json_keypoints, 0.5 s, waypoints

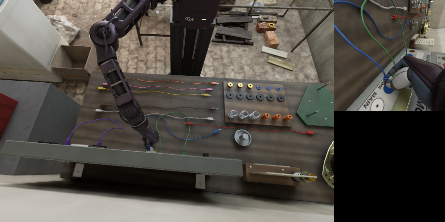R 662 -166 67, 67 -19 -72, 0 97 -25, 1, tips 13 30 105, 13 49 106, 6 38 52, -9 36 47, -18 36 42. Base. Camera 750 -63 739, -36 -6 -93, -9 100 -3
{"arm": {"points": [581.3, -143.4, 153.3, 661.6, -176.0, 69.7, 661.5, -155.8, 64.4], "thumb": [12.6, 30.3, 104.9], "index": [13.1, 49.2, 106.1], "middle": [5.6, 38.3, 52.4], "ring": [-8.8, 36.0, 47.2], "little": [-18.5, 35.6, 42.4]}, "base": [0.0, 0.0, 0.000]}

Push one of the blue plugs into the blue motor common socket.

{"arm": {"points": [588.4, -142.6, 156.3, 667.6, -174.8, 71.5, 667.4, -155.5, 66.4], "thumb": [14.9, 42.8, 100.7], "index": [15.2, 35.9, 101.5], "middle": [5.6, 38.4, 52.3], "ring": [-9.0, 35.5, 47.5], "little": [-18.2, 35.7, 42.2]}, "base": [0.1, 0.0, 0.000]}
